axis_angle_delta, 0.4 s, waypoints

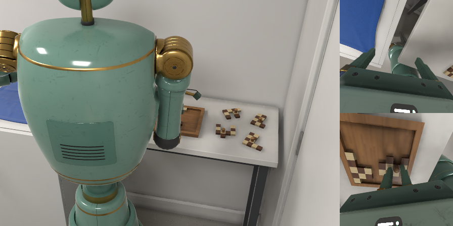R 354 -249 33, 0 0 -100, -99 -16 0, 22. L 366 185 73, 0 0 -100, 0 -100 0, 110. Base. Camera -1075 -247 1119, 81 1 -59, 3 -100 3

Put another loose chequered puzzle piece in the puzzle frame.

right position: -0.9 -2.0 3.0; rotation: 0.03 -0.16 0.99 0.5
left position: 0.0 0.0 -0.1
base: 0.0 0.1 0.0
